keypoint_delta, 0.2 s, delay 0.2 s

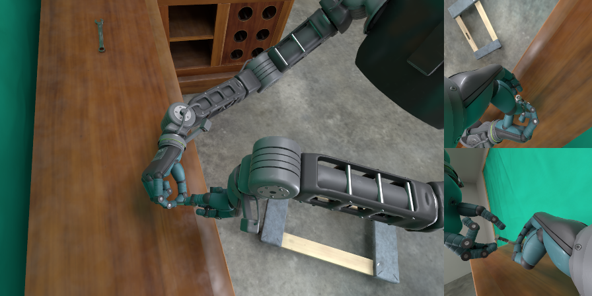R -29 573 184, 33 42 -85, -62 -58 -53, 0, tips 18 35 106, 20 50 107, 6 45 63, -10 43 56. L 17 539 184, -82 55 11, -56 -83 -2, 30, tips 15 -24 125, 24 -69 125, 6 -70 126, -10 -40 66. Base. Camera 1629, 11 85 51, 99 -13 0

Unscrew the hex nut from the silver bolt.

R500500500t503519490i505480481m500500500r500500500 L499500503514511542489491456t500500500i500500500m500499500r500500500 B500500500
